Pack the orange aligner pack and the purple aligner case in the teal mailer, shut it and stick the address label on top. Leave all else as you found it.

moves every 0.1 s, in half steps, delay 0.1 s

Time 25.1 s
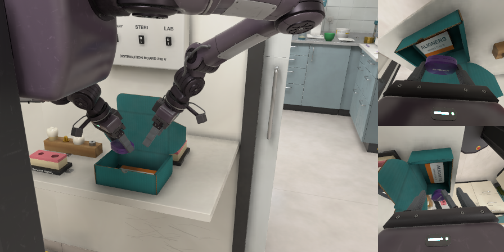C522 R475600484448584516471500404078e551504425 L452615495536587534432500573076e344558453

R564438541507500524500 L533526495
R560460559508500526497
R549494571508500526500 L496500498
R535520573507500524497
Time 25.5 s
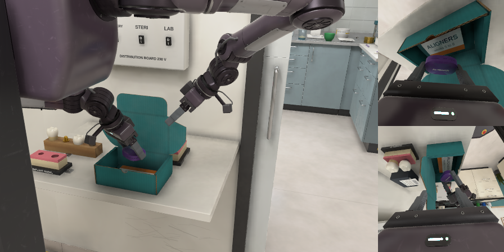C522 R489589495433571521470501404072e555501415 L459619494536587534432500573076e351560456

R519520545505500514500
R505508514502500503497
hold
R495496493500500500497 L497496495
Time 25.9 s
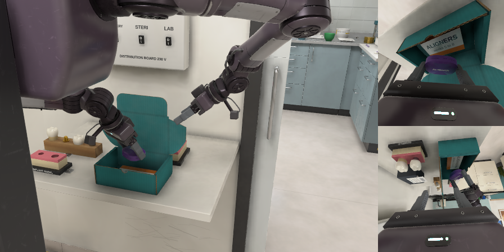C522 R493592503427564522471500404066e553505421 L458619495536587534432500573076e351560456

hold
R497500499500500500497
hold
R497498499500500500497
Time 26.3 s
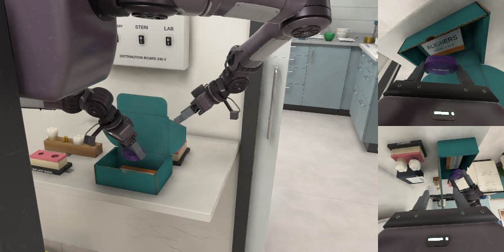C522 R493592503426564522471500404060e553505421 L458619494537587534432500573076e351560456

R494496499e497494507
R492496498500500500497 L496498498
hold
R496498498500500500497
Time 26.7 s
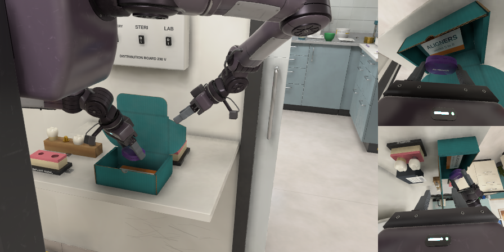C522 R492592503426564522471500404054e553504421 L458619494537587534432500573076e351559456

hold
R499498498502500499497
hold
R496498498500500500497
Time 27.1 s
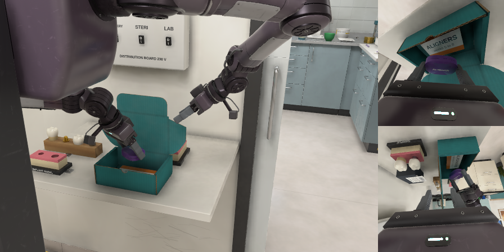C522 R492592503426564523471501404048e553504421 L458619494537587534432500573076e351559456

hold
R497500499499500498497
hold
R499498498500500500497
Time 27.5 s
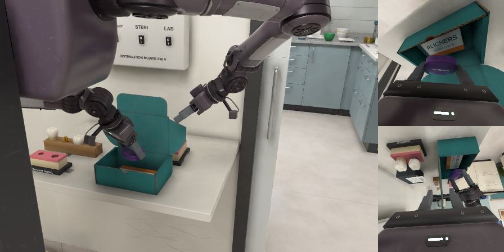C522 R492592503427564522471500404042e553504421 L458619494537587534432500573076e351559456

R496500498 L497502499
R475518505500500500497 L497518499
R452538511 L497540499
R447542515502500499497 L496556501
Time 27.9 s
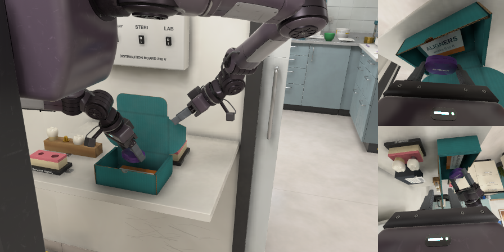C522 R489595504426564522471500404036e552506423 L458622494536587534432500573076e351559457

R456534513 L496560501
R467524508500502500497 L496548498
R478518503 L498532497500500500513
R486508500500500500497 L498516497
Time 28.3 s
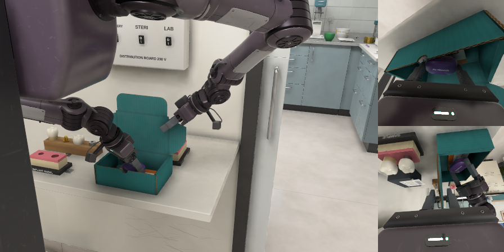C522 R480602507427564523471500404030e548511429 L458634495537587534432500573076e353560457

hold
R499498498502500499497 L499498498
hold
hold
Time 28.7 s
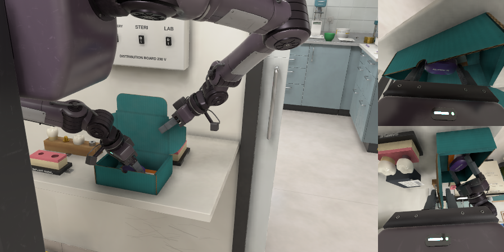C522 R479603507427564523471501404024e547512430 L458635495536587534432500573088e354560457

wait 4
L499500496
hold
R501500497 L498498497
hold
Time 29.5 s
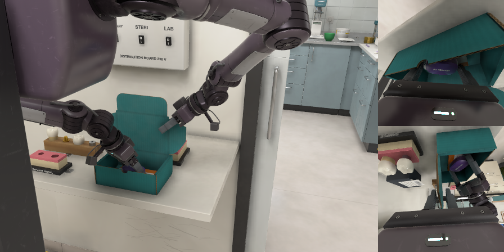C522 R480603507427564523471501404024e547512429 L458635494536587534432500573089e354560457

hold
R496498498500500500476 L496456501501502497500
L488414503502504496460e469486504
L470406513506510491460e447474507
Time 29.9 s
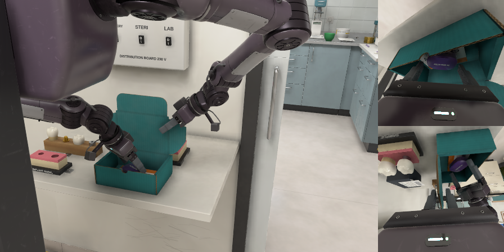C522 R480603507427564523471501404024e547512429 L458629495538586534433501574089e352560457

L454412522509518484460
L445418526508522480500
L441422524508522480500
L440422522508522480460
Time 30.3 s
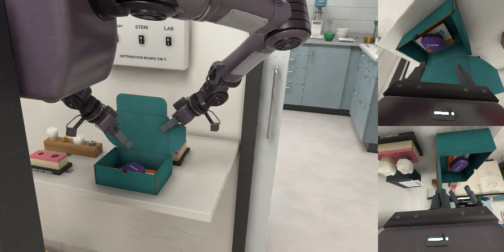C522 R480603507427564523471501404003e547513429 L448609500552579533444503583070e337551458

L442424525508522480460
L450430540508522480460
L461438556508522480460
L486454575510524479472
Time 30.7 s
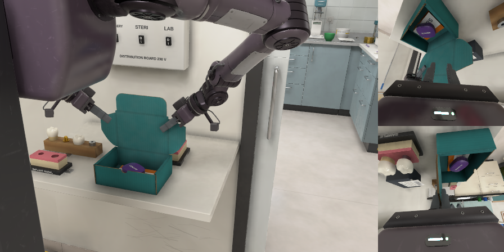C522 R479603507427564523471501404003e547513429 L436593507568568527459505591021e320535458

L510466585510524479500
R502498499 L537474579510524479500
R502498499 L560480559511524478500
L578482519510526476500
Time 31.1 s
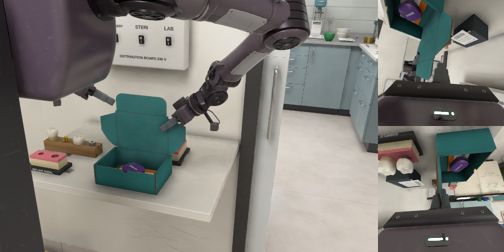C522 R479603507427564523471500404003e547512429 L442586526584552516480503598000e327537466

L581482483510524479500
L544480462506514488500
L504480453e484494491
L484486453e473486485
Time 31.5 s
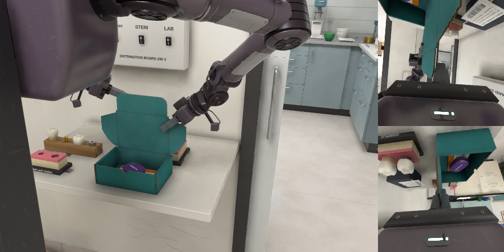C522 R480603507427564523471501404003e547512429 L453583522590542507492500600000e333541468

L483492451
L485502454
L487514453
L489524456
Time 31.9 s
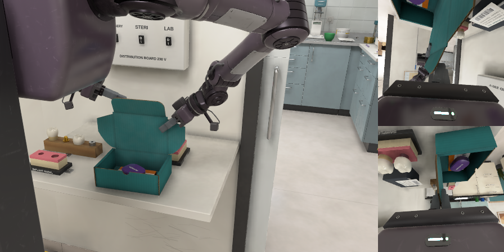C522 R479603506426564521474502403003e547512430 L449582513590542508492499600000e327538464

L490532461
L490540468
L490548475
L493554486
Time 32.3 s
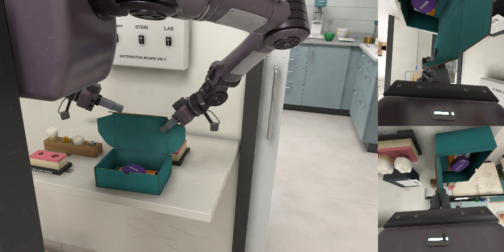C522 R479603506426564521474502404003e547512430 L448588506591541508491499600000e324539460

L496554498
L499534503
L493514497
L465490485
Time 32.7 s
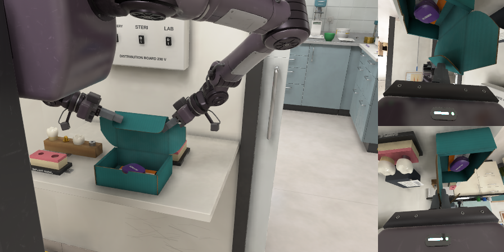C522 R480603507427564522472501404003e547512430 L448596506591541508492499600000e326541459

R499498498500502500524 L436474478499500503526
L436482498501508512500
L449496528502518520500
L461498549503522525500
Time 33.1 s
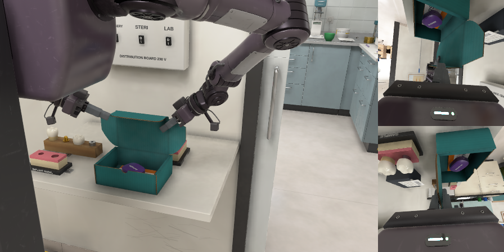C522 R479603507427564523471501404014e547512429 L437592504588547504497499600000e319533457

L466494553501524526500
L471494554503524525500
R504498495 L476500553503522525500
R527500486497500492500 L476512543503522525500
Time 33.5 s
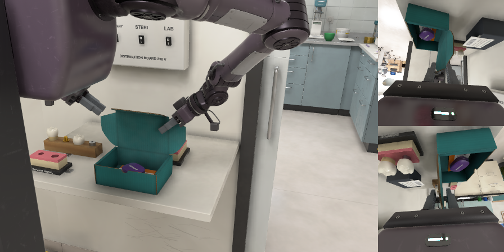C522 R480604507427564523471500404027e547513430 L429592517578562490515498599026e324530468

R551502479495500486500 L478524532503522525500
R563504479496500483500e509472499 L499540513502516518500
R560504481496500483500 L522548497502510511500
R537500487498500489500 L528544491
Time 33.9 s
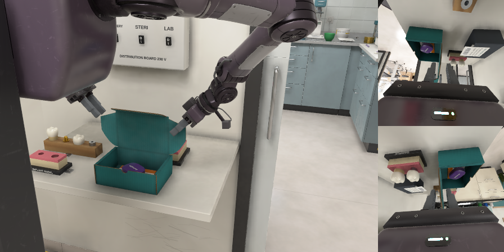C522 R491604504434572521471500404027e549508428 L428599523565573481529500596026e335530480

R512500492498500497500 L522528492
L510514493
hold
hold
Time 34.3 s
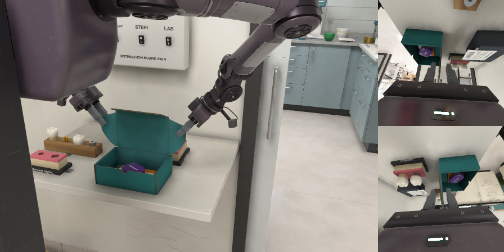C522 R494605503436574520471500404027e550506427 L432605522564574480530500595026e340533481

hold
R499498498500500500474 L501498497500500500474
hold
hold
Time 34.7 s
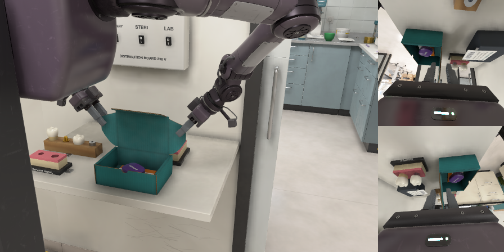C522 R494605503436574520471500404027e550506427 L432605522564574480530500596026e340533481

hold
hold
hold
R498498497502502499500 L498498497500496500500
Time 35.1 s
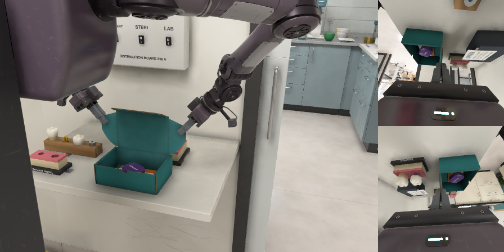C522 R494605503436574520471500404002e550506427 L432605522564574480530500596002e340533481

R494498492503514501500 L496500491502484499500
R493500486504530499500 L496500483504470499500
R490500482504536499500 L495500479503464498500
R490500482503534501500 L496500481503464498500
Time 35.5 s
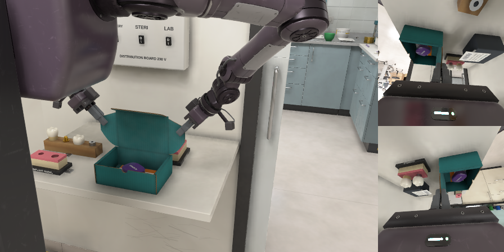C522 R493605501440574531456502410002e552507421 L431605520567574492514498599002e334534476

R491500487503534501500 L500500486503464498500
R492500491503536501500 L501500487502464499500
R490500490504536502500 L503500486501464497500
R490500490504536502500 L503500483502464496500
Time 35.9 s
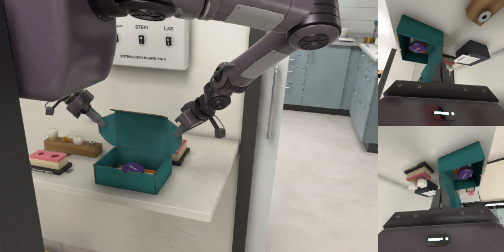C522 R491605499451573547434504425002e555509412 L431605517567573512487496599002e326534467

R489500488504534502500 L503500483502466496500e487502477
R489500488504534502500 L504500485502466496500
R488502489506534501500 L506502484502466496500
R486502490507534500500e494520502 L505502482504466495500
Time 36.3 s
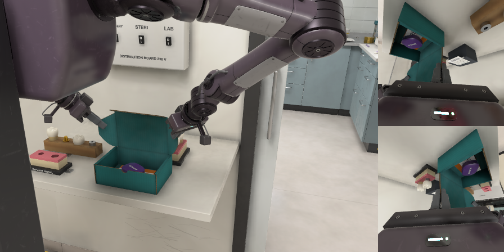C522 R489605496465571561416505446002e555512407 L431605514563571531460495592002e322535461

R485502489508534502500e493520507 L505502482505466494500
R484504487511532502500 L506504481508466494500
R485504489513532501500 L506504481509468492500
R485504489513532501500 L506504481509468492500
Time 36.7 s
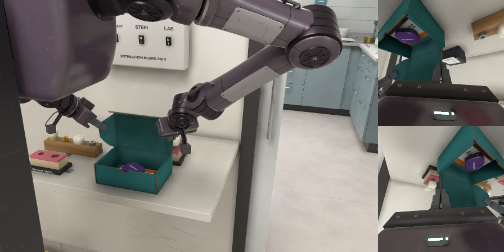C522 R487606494483567572405507471002e554517407 L432606511554567551437493577002e321539454

R484506491511532502500 L508504483509468492500
R484506491511532502500 L509506484506468491500
R484506491509532503500 L509508484506468491500
R485508493509532503500 L509508484504466492500
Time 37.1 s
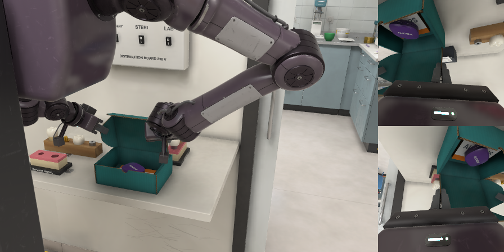C522 R484606492502561579400506497002e549528410 L434607508543561567419493558002e327549446

R484506494508532504500e451556538 L509508484503468491500
R484506494508532504500e445554540 L510508486503468491500
R485508496507532507500 L510508486502468489500
R482510495507530507500e436560510 L510510486502470489500
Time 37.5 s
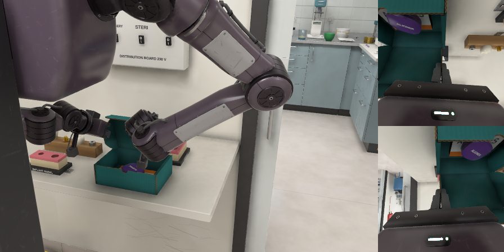C522 R481608491520555581403502523002e538541418 L435608505528555579406498535002e340560438

R483518490515520504500e438574455 L504518481509478489500e544522479
R485526481523510499500e443574413 L499528477518490488500
R489534476525502495500e449558411 L495536475524498489500
R491540477529498492500e450544427 L495542475526500489500
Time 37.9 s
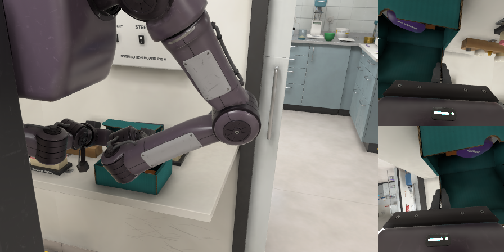C522 R478611488532541585407495537002e523556410 L436611501521541589402504521002e350565433

R492544481529498492500e443536442 L495546479528502491500
R494542485526498492500e438530453 L497544485526502492500e535510473
R496528491514498495500e462516473 L499532491513502494500e523506477
R497514495e490506490
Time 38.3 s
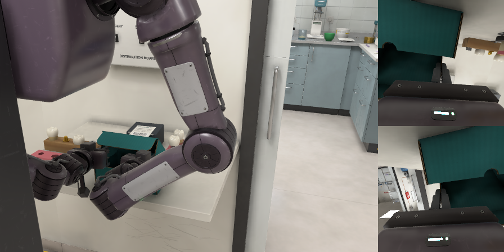C522 R477619484533517593406493534002e510565397 L435618497523517596403506523002e356567427

R497506499 L502510499
R497506499 L502508499494502502500
hold
R497506499496500501520
hold
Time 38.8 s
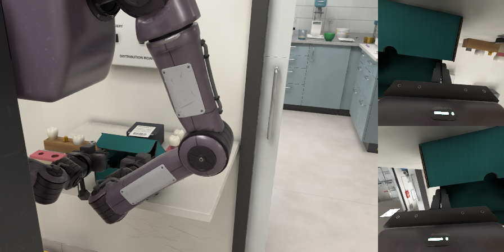C522 R477619484533517593406493534002e508566396 L435619497524517596403506523002e357568426

hold
hold
hold
hold
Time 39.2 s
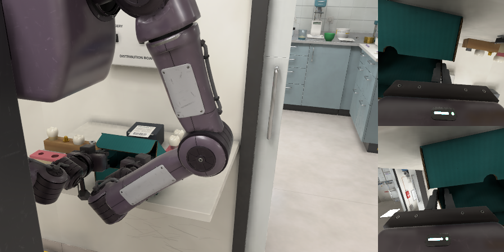C522 R477620484533518593406493535022e508566396 L435619497524517596403506523002e357568426

R497496495497498499500
R487488463497494499500e509496464
R477482431494490499530e512492433
R477480431489482495500e535480435
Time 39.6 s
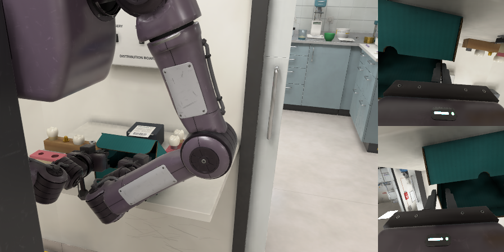C522 R475618479530520593405494532029e509565392 L435619497524517596403506523002e357568426

R483478451487474495500e556468452
R488476465485470493500e566460462
R488476472485468493500e568456468
R487476475484468494500
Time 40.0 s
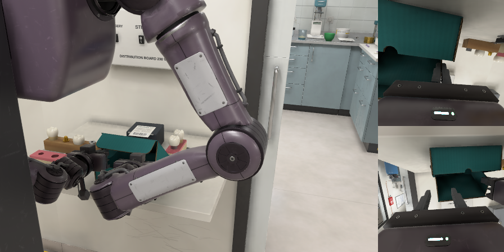C522 R472613468513530595401501513052e520559380 L435619497524517596403506523002e357567426

R488474479484468494500
R487472485484468491500
R487472492484470491500
R486474500484470494500
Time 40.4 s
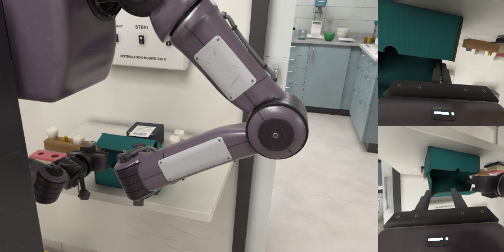C522 R469607464490543590401507485052e538545379 L435619497524517596403506523002e357568426

R483474507484468494500
R481476518484468494500
R480478528484470494500
R478480535484470494500
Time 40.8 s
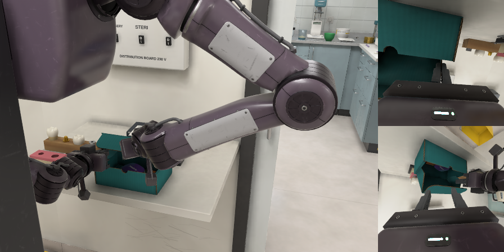C522 R465602467474553581407508464052e545536381 L435619497523517596403506523002e357568426

R476482539484468494500
R478486542483468492500
R481490542483468492500
R483492539483468492500
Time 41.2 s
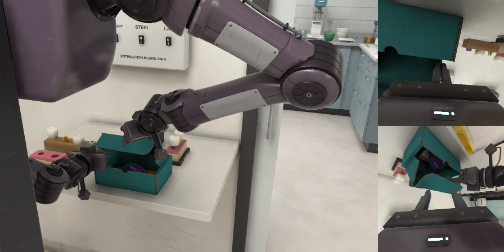C522 R461599476460564565418507443052e550530389 L435619497523517596403506523002e357568426

R483496536481468494500
R485502532481468494500e494500572
R488510525483470492500
R493524515488480494500
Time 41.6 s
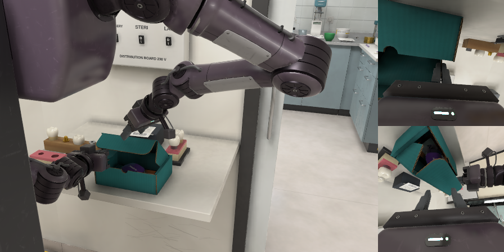C522 R458598484450574545435502424052e550529403 L435619497523517596403506523002e357568426

R496534505493490497500 L502508499496502501524
R497524499
hold
hold
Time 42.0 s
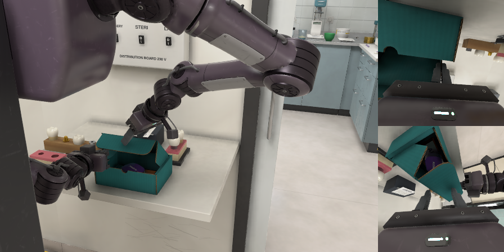C522 R458604486448576538440500420052e547531410 L435619497524518596403506523009e357568426

L500500500
hold
L496498491
L485494457498502501500e480492463
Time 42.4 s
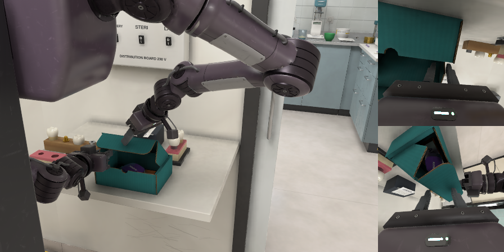C522 R458604486448576538440500420052e547531409 L435620497524519595403507523026e357568426

L470492428497506502500e459480436
L452498441490514507500e426468466
L441504475485522510500
L447502512484528511500
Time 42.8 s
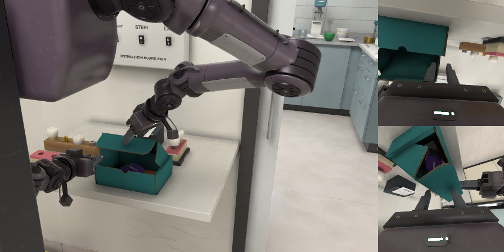C522 R458604485448576539440500420052e547531409 L427619485530526592405504530026e347563418

R497500502 L460496537482528512500
L477486555482526512500
L490478563482528512500
L503470568482528512500
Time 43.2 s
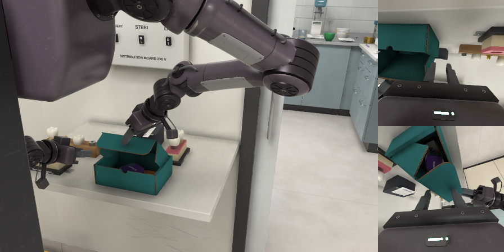C522 R457604486448577538440500420052e547531410 L420618495545541579413501549026e327552430

L513470569482528512500
L525474568482528512500
L535480561480528514500
L544488550480528514500
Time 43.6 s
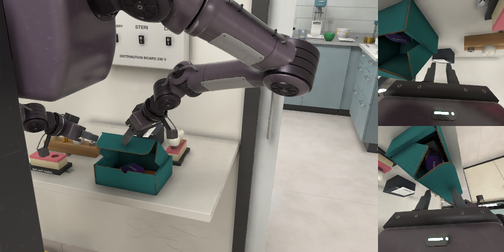C522 R457604486448577538440500420052e547531409 L424612510556556562425501566026e319540446

L550496541482528512500
L558502531482528512500
L562508520480528514500
L565514514480528514500e571522565
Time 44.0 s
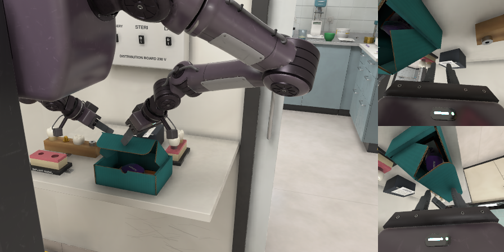C522 R457604486448577538440500420052e547531409 L436611520560569541440505580026e325541458

L566518508480528514500
L567522502480528514500
L567526495480528514500
L566528491483528514500
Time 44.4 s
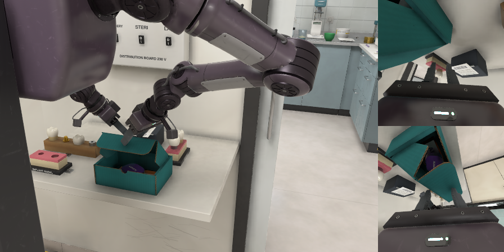C522 R457604486448577538440500420052e547531409 L451616522559579517458512590026e342546472

L565532489483526514500
L555548489484522511500
R501502497502500499500 L543556488487520509500
R499512498512500497500 L520542484
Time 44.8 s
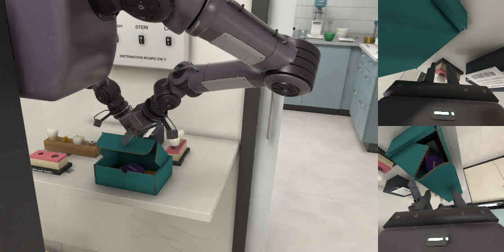C522 R458604486448576539440500420052e547531409 L464626520552585496474521594026e366546481

R499524498522500492500 L501518480498502501500
R497526499523500491500 L490506485
R498526501522500492500 L492498496
R502526506523500494500
